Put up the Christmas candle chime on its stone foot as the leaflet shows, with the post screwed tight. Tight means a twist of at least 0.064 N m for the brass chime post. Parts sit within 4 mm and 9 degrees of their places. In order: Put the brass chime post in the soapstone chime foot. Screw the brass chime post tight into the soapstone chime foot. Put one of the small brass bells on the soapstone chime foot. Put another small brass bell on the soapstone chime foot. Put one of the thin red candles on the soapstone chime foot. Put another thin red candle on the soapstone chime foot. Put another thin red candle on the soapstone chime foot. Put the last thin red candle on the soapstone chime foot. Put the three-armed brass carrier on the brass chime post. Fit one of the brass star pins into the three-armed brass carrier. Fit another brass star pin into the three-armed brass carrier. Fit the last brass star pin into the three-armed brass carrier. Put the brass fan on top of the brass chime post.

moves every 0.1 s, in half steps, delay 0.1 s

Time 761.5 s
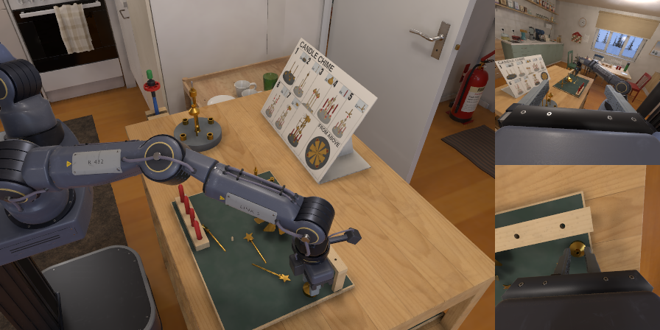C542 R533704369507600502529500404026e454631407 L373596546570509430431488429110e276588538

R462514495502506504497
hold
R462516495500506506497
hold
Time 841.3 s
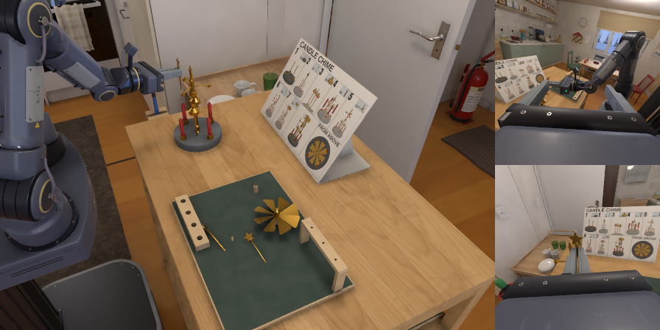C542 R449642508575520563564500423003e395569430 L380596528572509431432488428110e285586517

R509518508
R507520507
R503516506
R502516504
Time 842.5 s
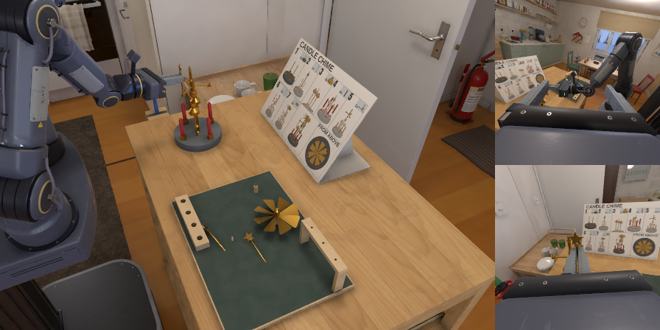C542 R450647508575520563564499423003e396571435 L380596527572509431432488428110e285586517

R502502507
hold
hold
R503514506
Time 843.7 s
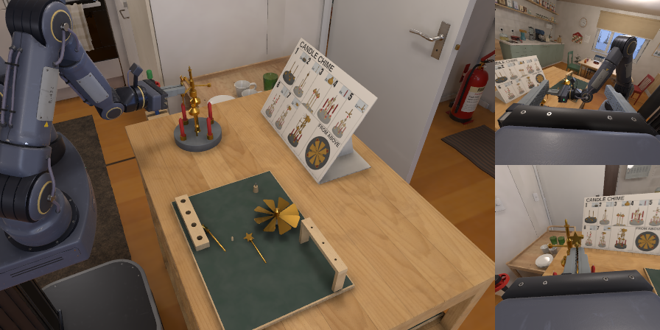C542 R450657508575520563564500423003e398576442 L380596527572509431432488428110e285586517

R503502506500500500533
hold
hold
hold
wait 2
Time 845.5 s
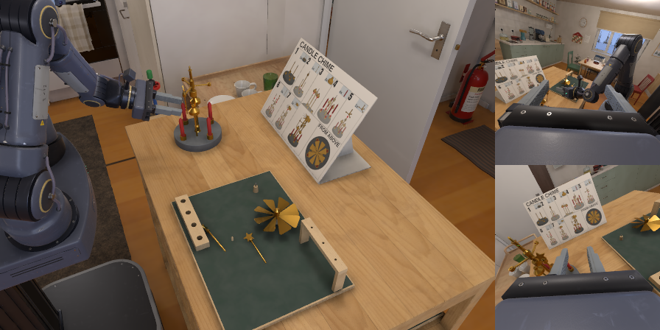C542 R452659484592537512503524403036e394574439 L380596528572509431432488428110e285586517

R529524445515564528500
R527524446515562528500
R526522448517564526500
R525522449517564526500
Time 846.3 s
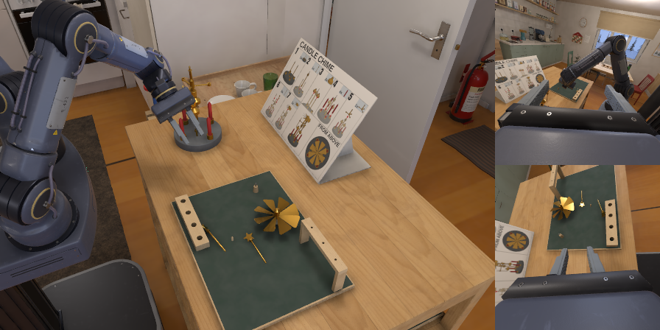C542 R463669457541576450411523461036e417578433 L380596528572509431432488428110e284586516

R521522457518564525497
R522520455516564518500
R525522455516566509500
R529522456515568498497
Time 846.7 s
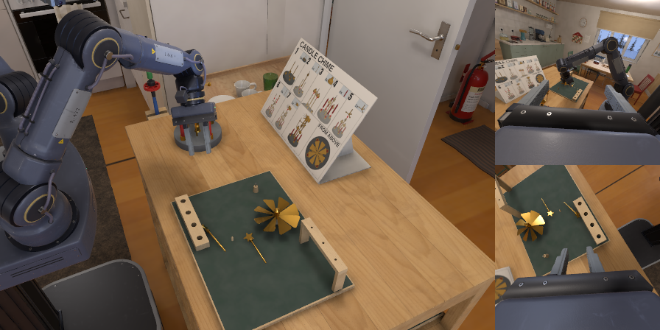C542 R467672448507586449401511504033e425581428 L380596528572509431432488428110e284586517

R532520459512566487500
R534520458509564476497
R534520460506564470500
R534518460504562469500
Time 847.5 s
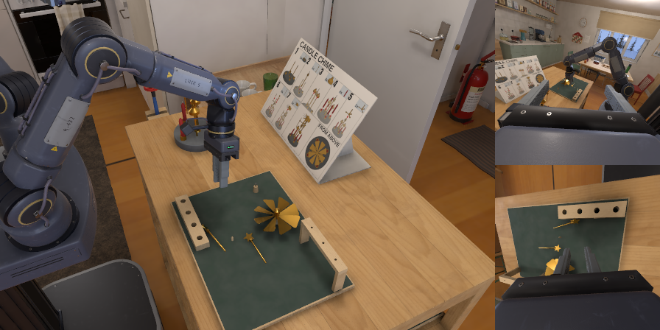C542 R482681427497594467465530589027e429579418 L380596528572509431432488428110e284586517

R535520459504562469500
R535518459504562469500
R535518459504562469500
R536518457504564469500
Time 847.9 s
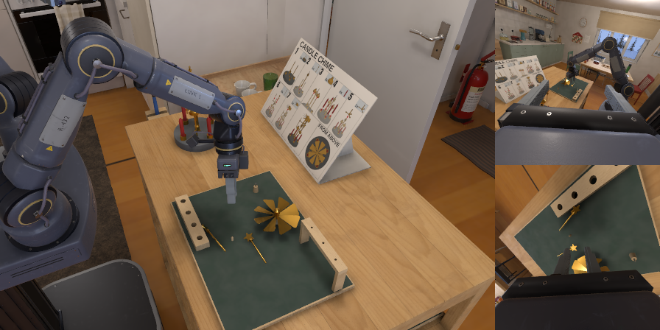C542 R489684418503595470510530595027e429579417 L380596528572509431432488428110e284586517

R536518457504562469500
R535518456504562469500
R535518456504562469500
R534518458504562469500
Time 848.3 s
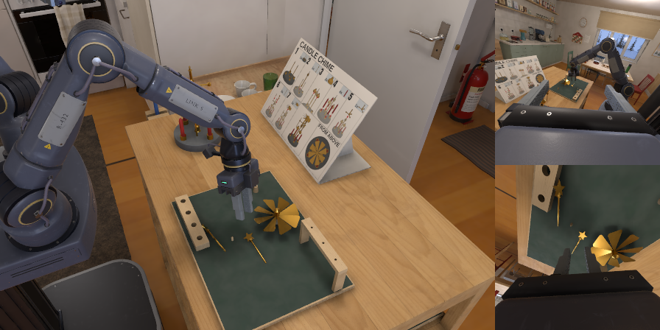C542 R497688407512595470560518578027e430580420 L380596528572509431432488428110e284586517

R531520460504556471500
R520530475503536481500
R509540490500516492500
R503528500500506497500
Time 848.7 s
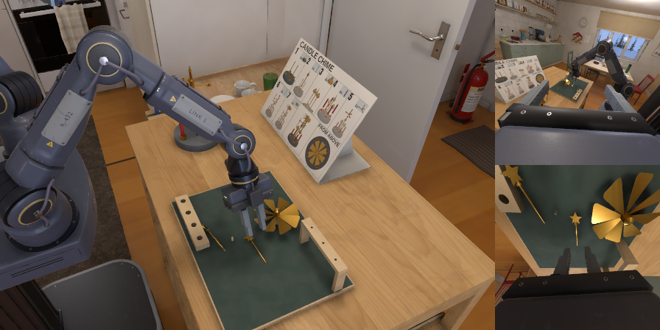C542 R503692399518593467587501549027e433585424 L380596528572509431432488428110e284586517

hold
hold
hold
R495524512500498503497
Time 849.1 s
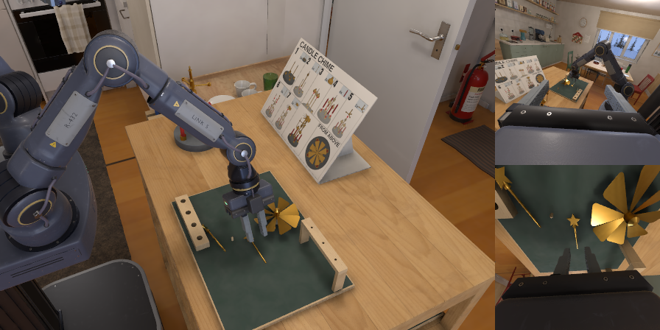C542 R503695398518593467589499546027e434587426 L380596528572509431432488428110e284586517

R489544517500496503500
R492544514
R495538512501498501500
R498536509501498501497
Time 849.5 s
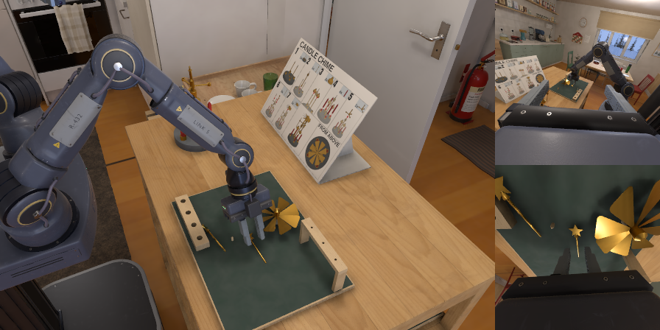C542 R502702400518593467588500548025e436590428 L380596528572509431432488428110e284586517

R499530504
R500520503500500500497
hold
R500508506499500501497
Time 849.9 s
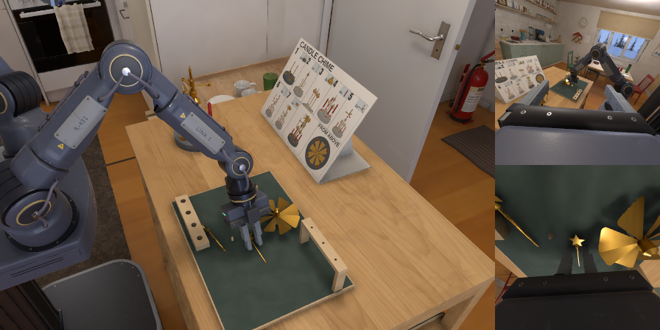C542 R502707400518593468587500549019e438593429 L380596528572509431432488428110e284586517

hold
R500508506500500500497
hold
R499508504500500500497
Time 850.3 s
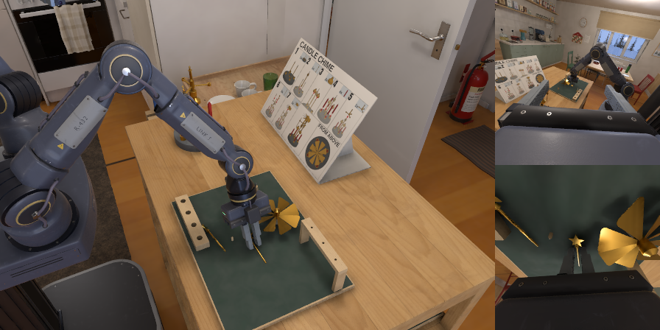C542 R502707400518593467587500548012e438593429 L380596528572509431432488428110e285586517

hold
R502508504501500501497
hold
R502508504500500500497
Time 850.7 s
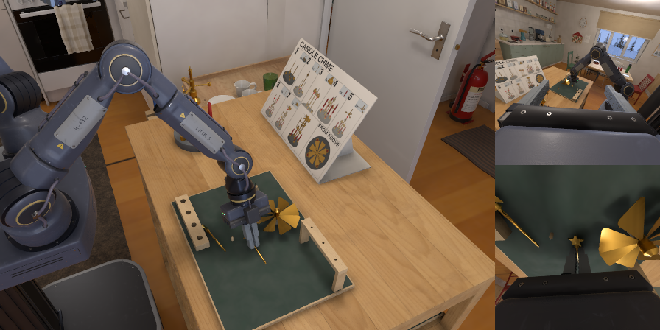C542 R501707400518593468588500548004e438593429 L380596528572509431432488428110e285586517

hold
hold
R502508504500500500507
hold
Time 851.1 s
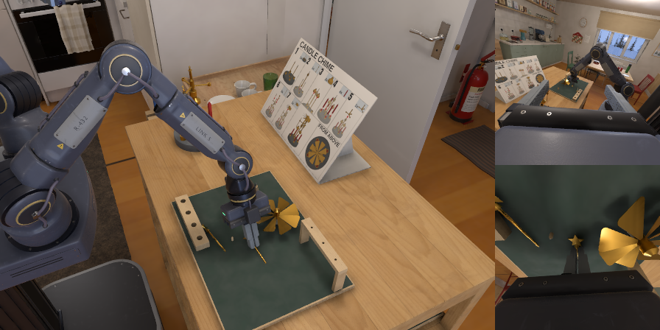C542 R501707400518593467588500548003e438593429 L380596528572509431432488428110e285586517

hold
hold
hold
R498490511503500503500
R495470523506500505500
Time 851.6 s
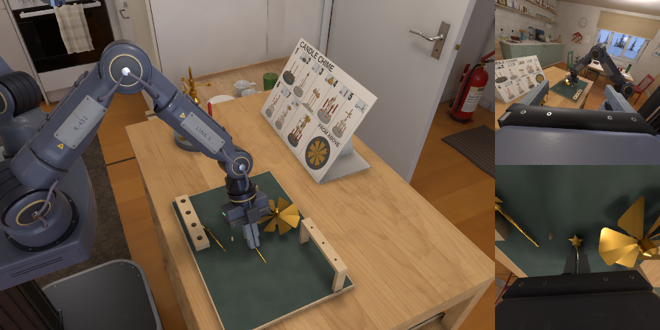C542 R501706401517593468588500548003e438592429 L380596528572509431432488428110e285586517

R489452550514500508500
R481446577525500512500
R476438594529500516500
R475434602532500518500
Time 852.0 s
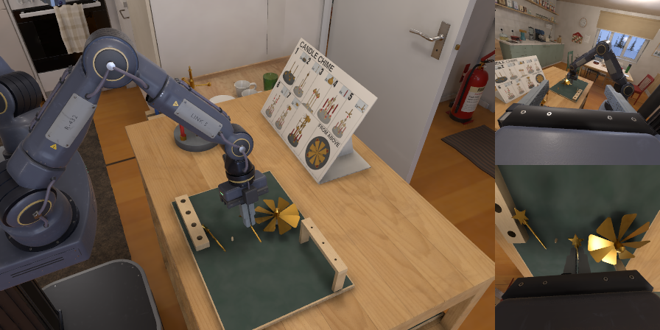C542 R498696413511598481588500548003e434585423 L380596528571509431432488428110e284586517

R475434604532502518500
R475434604532502518500
R472432607535500518500
R473432603535500518500
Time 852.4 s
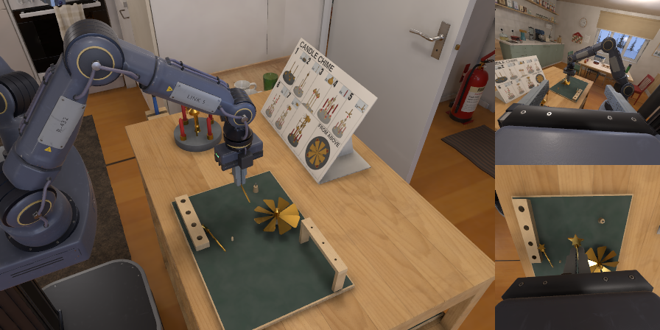C542 R492680435497600505588500548003e430579416 L380596528572509431432488428110e284586517

R475432604533502520500
R473436606533502520500
R472440610535500518500
R472444613536500520500
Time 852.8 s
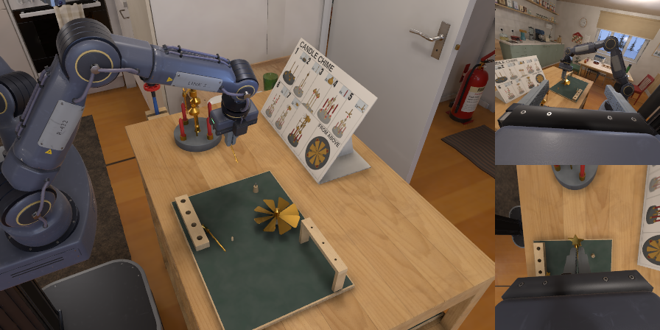C542 R485665458484594530588500547003e429578412 L380596528572509431432488428110e284586517

R472450616536502520500
R471454620539502520500
R471456620539500520500
R472456616539502520500
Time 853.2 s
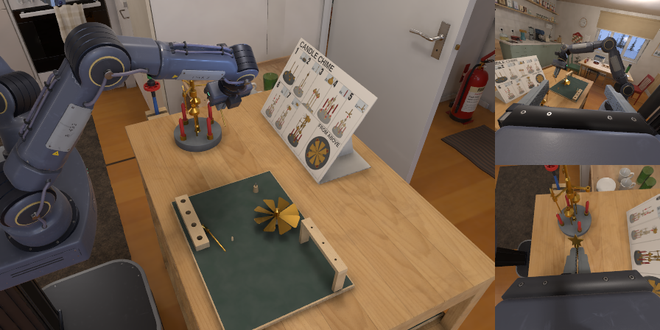C542 R478653483471578555588500547003e432580414 L380596528572509431432488428110e284586517

R471456617541502521500
R472456616538502521500
R476458611536502520500
R480468596532502516500
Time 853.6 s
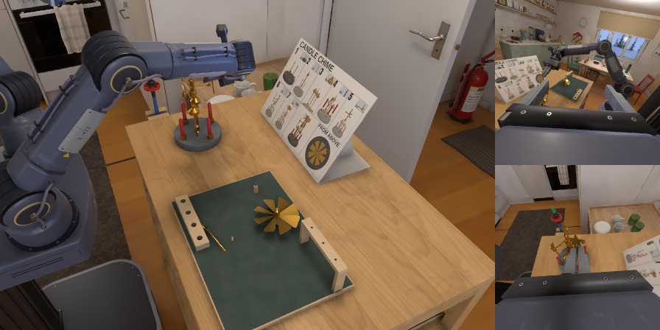C542 R472642507461554575589501546003e437586418 L380596528572509431432488428110e284586516

R488500560520500510500
R497526530509500505500
R500526511503502503500
R502514504
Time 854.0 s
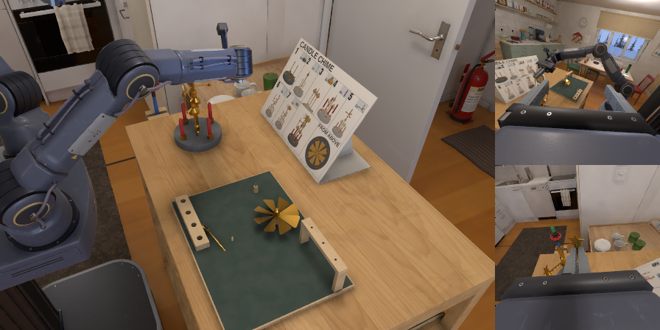C542 R469642518458541581589501545003e441592422 L380596528572509431432488428110e284586516

R502506504500500500500
hold
R502506507
R501508517
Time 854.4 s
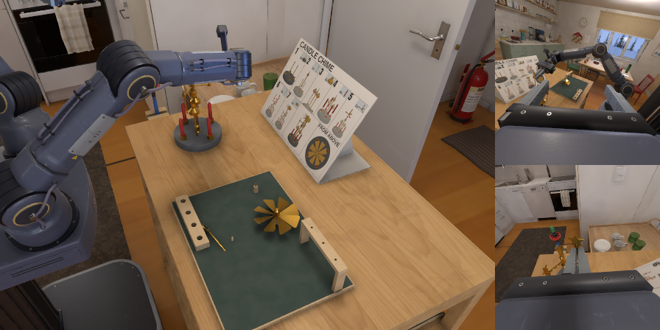C542 R469642518458541581589500545003e441592422 L380596528572509431432488428110e284586516

R498508528
R498508523
hold
hold
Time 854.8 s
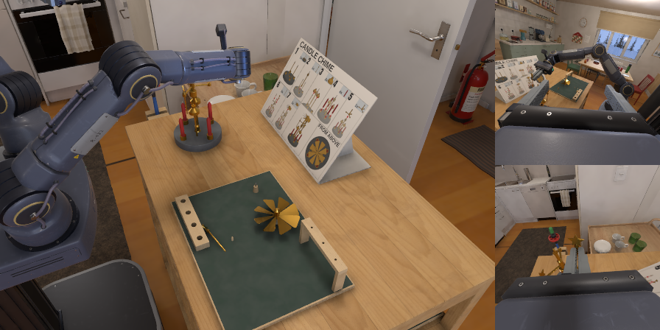C542 R468643522458541581589501545003e441594425 L380596528572509431432488428110e284586516

hold
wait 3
R504504504
hold
hold
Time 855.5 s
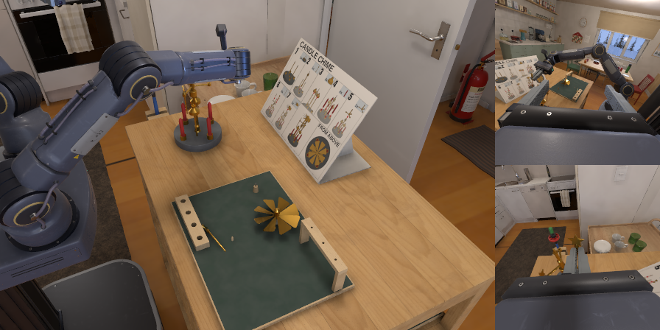C542 R468643522458541581589501545003e441594425 L380596528572509431432488428110e284586516

hold
R502512504
R500522503
R502524504
R503520503
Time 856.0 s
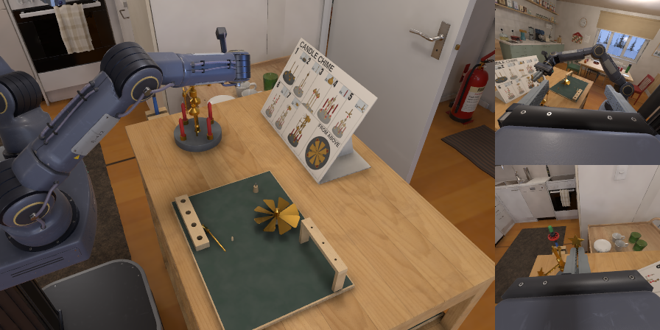C542 R468645522459541581589501545003e442594425 L380596528572509431432488428110e284586516

R503514503
hold
R502504504
hold
R502506504
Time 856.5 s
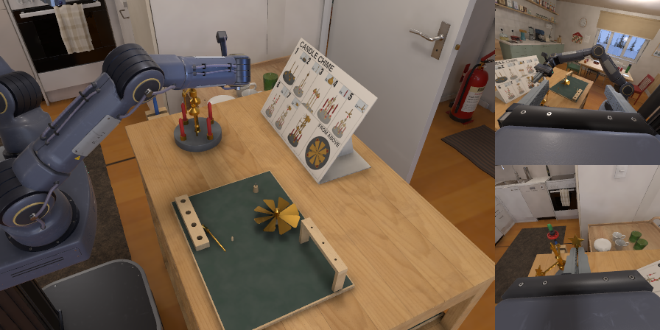C542 R468647521459541581589500545003e442595425 L380596528572509431432488428110e284586516

R503516503
R504526501
R504532501
R501534501
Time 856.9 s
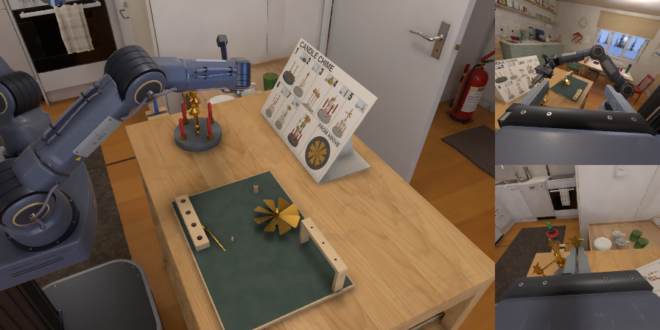C542 R468651521458541581589500545003e443596425 L380596528572509431432488428110e284586516

R503534500
R503530500
R503518503
R502508504
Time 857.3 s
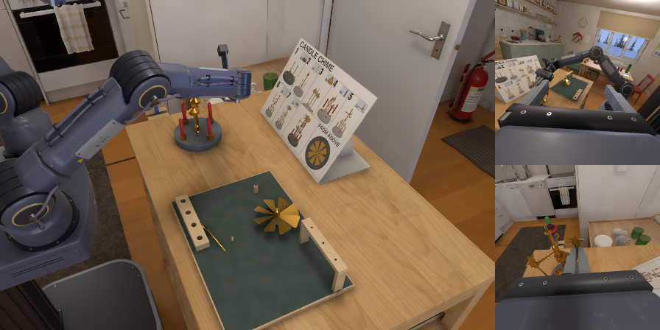C542 R468657520458541581589501545003e445599425 L380596528572509431432488428110e284586516

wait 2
R504504504500500500533
hold
R502504504
hold
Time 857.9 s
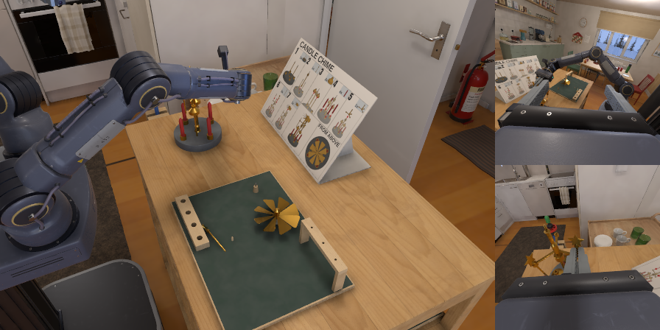C542 R468657520459541581589500545006e445599425 L380596528572509431432488428110e284586516

hold
hold
R504502501
R512492484
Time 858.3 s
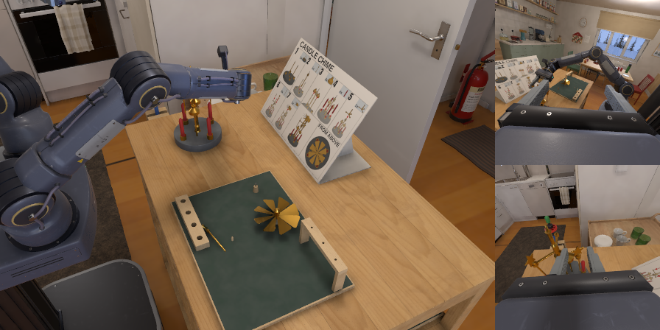C542 R468657520459541581589500545036e445599425 L380596528572509431432488428110e284586516

R520482467
R524480454496500499500
R522490444491498495500e495470452
R517512423480496487500
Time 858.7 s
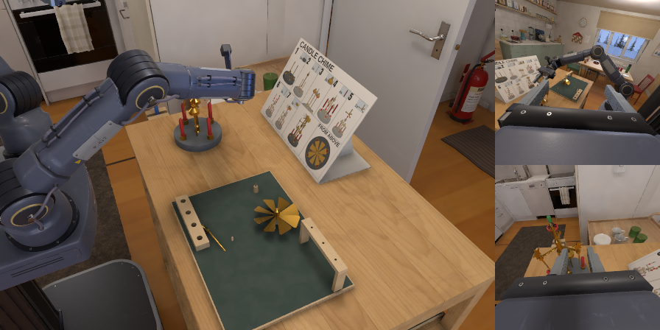C542 R472653513459542581589500545036e445596420 L380596527571509431432488428110e284586516

R511536402467496480500
R511550385458496475500
R510554379455494472500
R512554375453494471500
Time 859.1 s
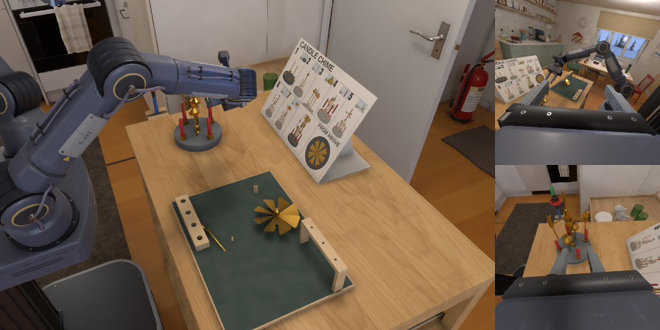C542 R474659492464563569588498548036e439586414 L380596527571509431432488428110e284586516

R512552372453494471497
R512552372452494472500
R512550372452494472500
R513550373453494471500
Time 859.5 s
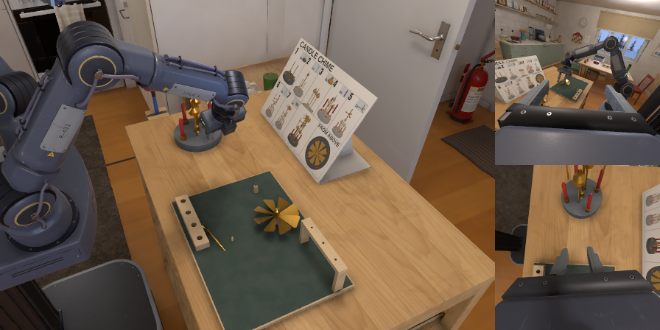C542 R477670463479589541585495552036e430577410 L380596528571509431432488428110e284586517

R514550369453494471497
R514546372454494474500
R513546371452494472497
R513544373453494471500
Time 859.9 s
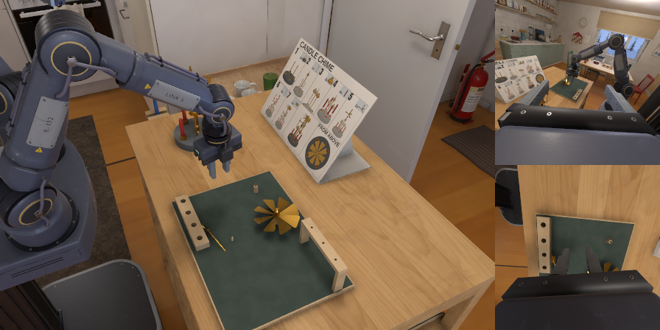C542 R480680434499600509582496557030e423572410 L380596527571509431432488428110e284586517

R514544375453494471500
R513540385456494474500
R510540398462494476500
R506540440475496485500
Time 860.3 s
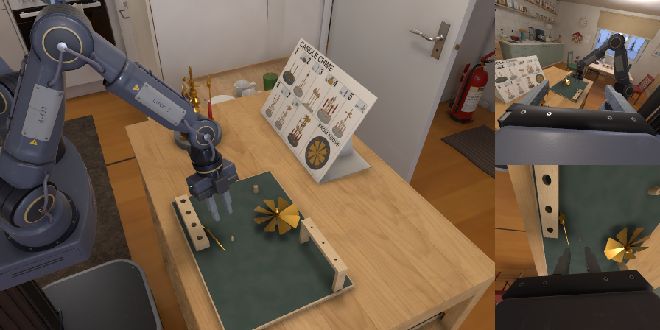C542 R483689403522594474578499562027e419574423 L380596528572509431432488428110e285586517

R502542477487498493500
R501528496
R501512501
R502504504
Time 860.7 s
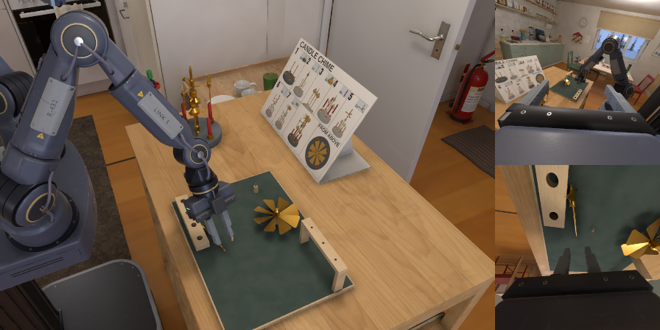C542 R483696397527590466578500563027e421579429 L380596528572509431432488428110e285586517

hold
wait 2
R500502506
R497502506
hold
